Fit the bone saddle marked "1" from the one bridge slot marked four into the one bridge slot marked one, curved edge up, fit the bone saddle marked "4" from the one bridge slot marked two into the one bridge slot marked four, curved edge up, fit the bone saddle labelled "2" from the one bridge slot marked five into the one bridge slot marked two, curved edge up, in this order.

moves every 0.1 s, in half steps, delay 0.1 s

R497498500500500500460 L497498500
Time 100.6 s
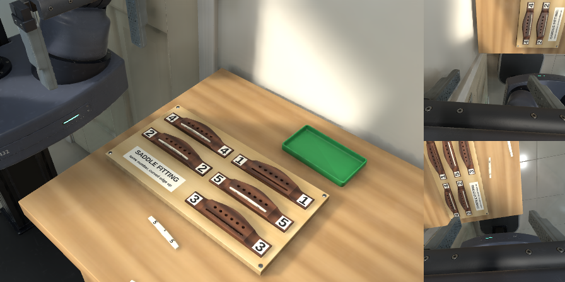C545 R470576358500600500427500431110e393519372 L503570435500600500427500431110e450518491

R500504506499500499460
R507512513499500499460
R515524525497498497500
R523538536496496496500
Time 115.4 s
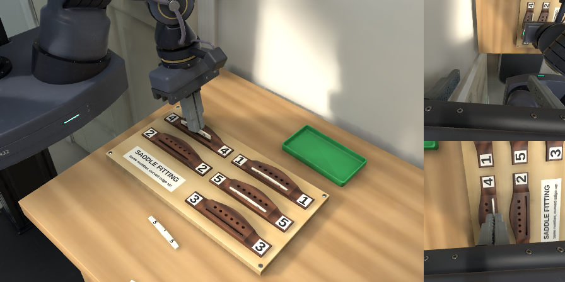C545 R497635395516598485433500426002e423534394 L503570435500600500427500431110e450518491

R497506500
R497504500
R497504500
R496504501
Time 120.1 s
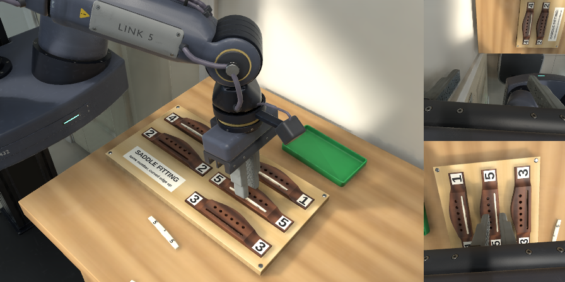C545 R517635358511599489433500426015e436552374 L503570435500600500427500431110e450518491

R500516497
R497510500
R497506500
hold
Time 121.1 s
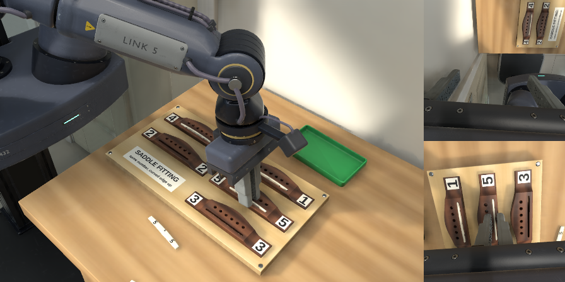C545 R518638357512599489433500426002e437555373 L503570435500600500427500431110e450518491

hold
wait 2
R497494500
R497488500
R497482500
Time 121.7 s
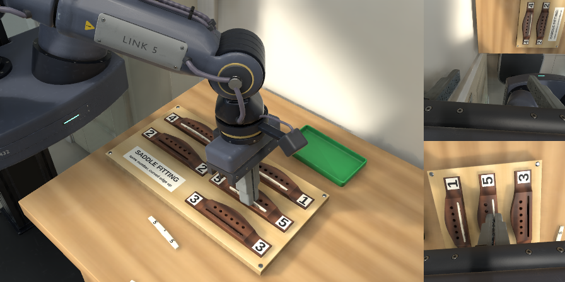C545 R518638357512599489433500426002e437555373 L503570435500600500427500431110e450518491

R496478501
R490478507
R481482515
R467486529499500499500
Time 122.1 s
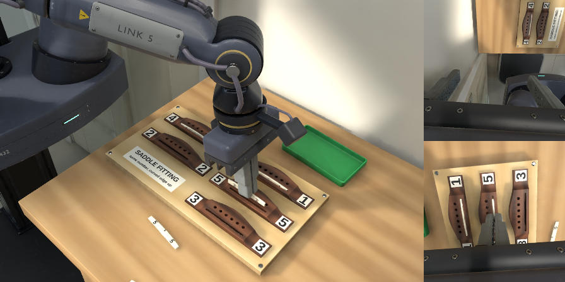C545 R516634358512599489433500426002e436553373 L503570435500600500427500431110e450518491

R452486539497500497500
R437490553497500497500
R429494561499500499500
R424498565499500499500
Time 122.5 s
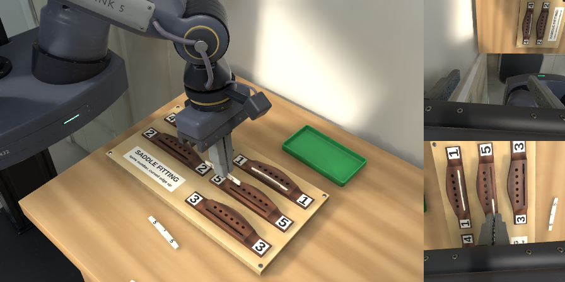C545 R506632367514598487433500426002e429542377 L503570435500600500427500431110e450518491

R423502564497500497500
R435506556
R446506545499500499500
R461508531
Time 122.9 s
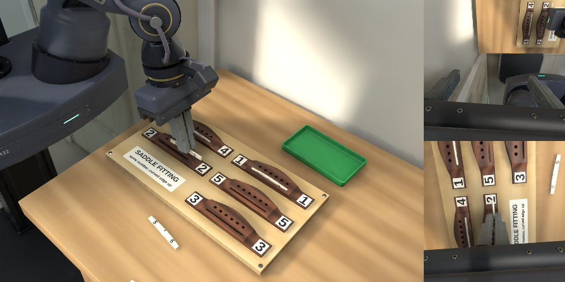C545 R492633380515598486433500426002e419531385 L503570435500600500427500431110e450518491

R472510520
R487510509
R496506504
R499502501
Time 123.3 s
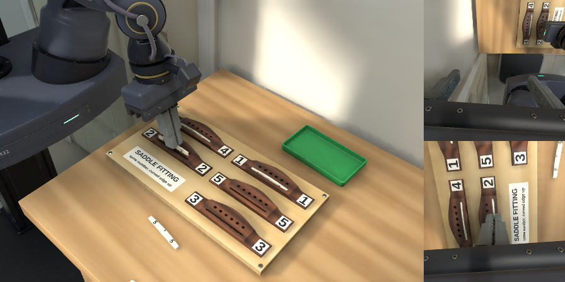C545 R487635384516598486433500426002e417529388 L504570435500600500427500431110e450518491

R497500500
hold
hold
R497502500
R499506501
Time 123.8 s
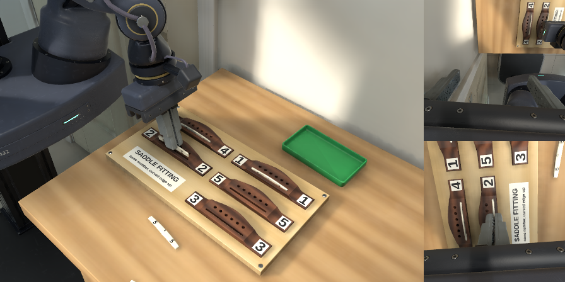C545 R487635384516598486433500426002e417529388 L503570435500600500427500431110e450518491

R497506500
R497506500
R496504501
R496504501
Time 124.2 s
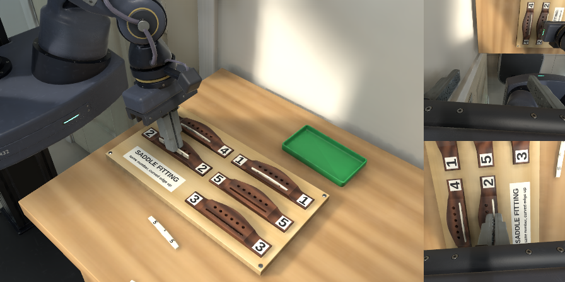C545 R487637384516598486433500426002e418530388 L503570435500600500427500431110e450518491

R494502503
hold
hold
hold
R496500501503500503500
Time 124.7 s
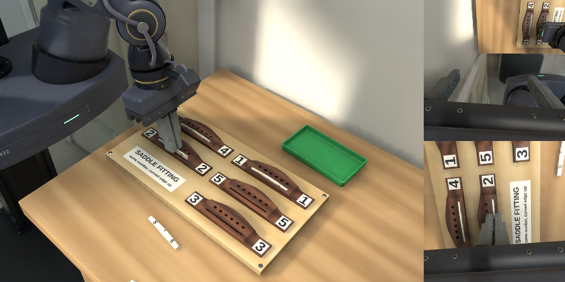C545 R487638384516598486433500426002e418530388 L503570435500600500427500431110e450518491

R496504501505500506500
R496506501505500506500
R496506501504500504500
hold
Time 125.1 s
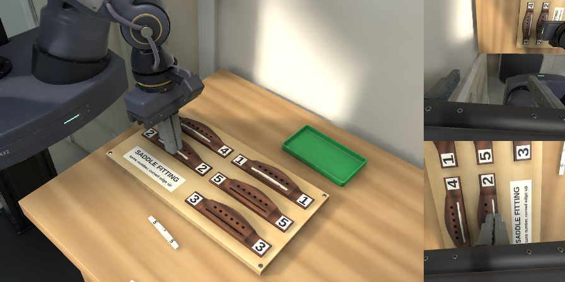C545 R487638384513599489433500426002e419531387 L503570435500600500427500431110e450518491

hold
hold
R497498500500500500500
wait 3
R497500500500500500513
hold
R496500501501500501500
hold
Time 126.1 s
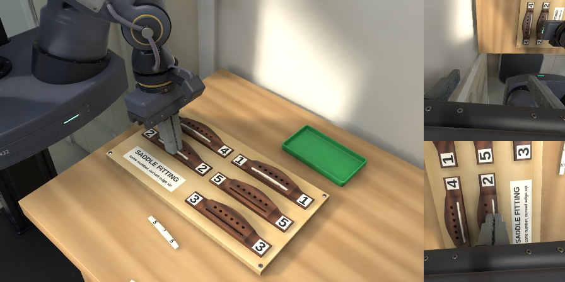C545 R487638384512599489433500426006e419531386 L503570435500600500427500431110e450518491

R500500503
hold
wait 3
R499498501
R499496501
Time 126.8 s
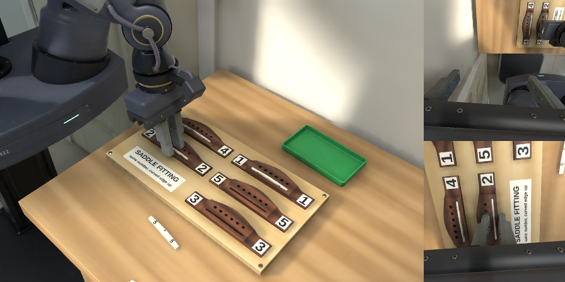C545 R487638384511599489433500426014e419531386 L503570435500600500427500431110e450518491

R500492500
R499484499
R497474500
R496462501
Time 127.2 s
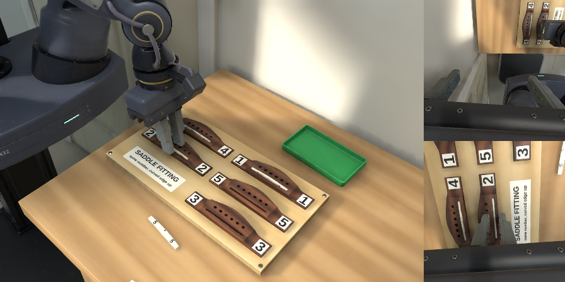C545 R487636384511599490433500426015e419531386 L503570435500600500427500431110e450518491

R496446501
R494430503
R494418505
R493420504
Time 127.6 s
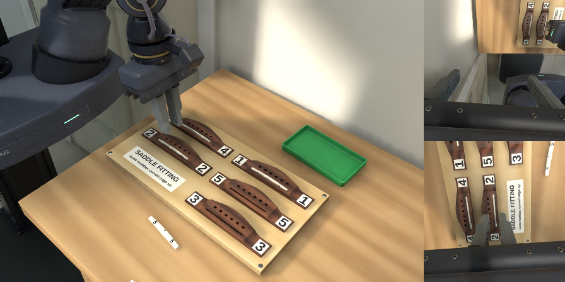C545 R486624385512599490433500426015e413527385 L503570435500600500427500431110e450518491

R494430503
R496450501
R496466501
R496478501
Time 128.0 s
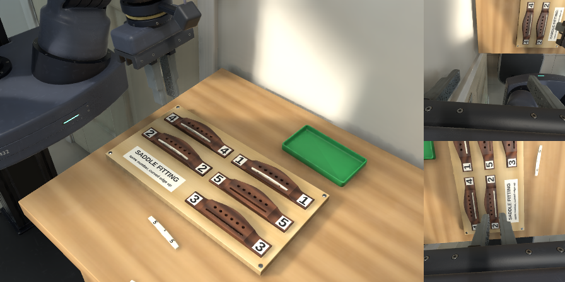C545 R486611386512599490433500426015e407523385 L503570435500600500427500431110e450518491

hold
hold
hold
hold
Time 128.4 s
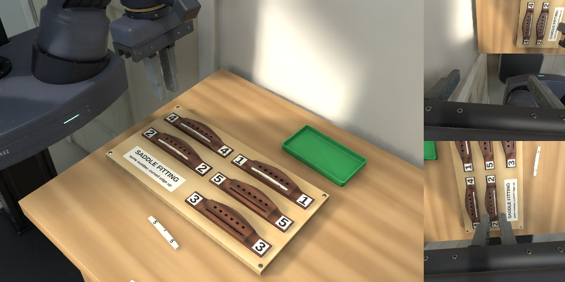C545 R486609386511599490433500426015e406522385 L504570435500600500427500431110e450518491

hold
hold
hold
hold
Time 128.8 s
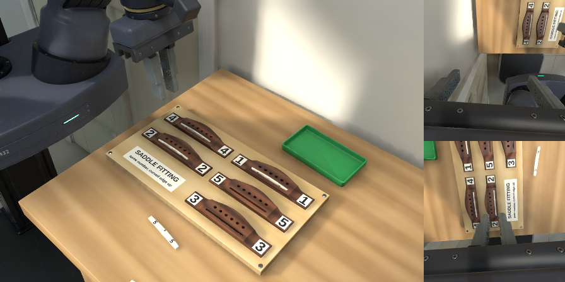C545 R486609386511599490433500426015e406523385 L503570435500600500427500431110e450518491

hold
hold
hold
hold
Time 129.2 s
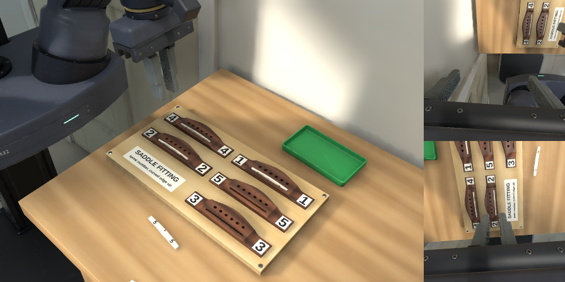C545 R486609386511599490433500426015e406523385 L503570435500600500427500431110e450518491

done
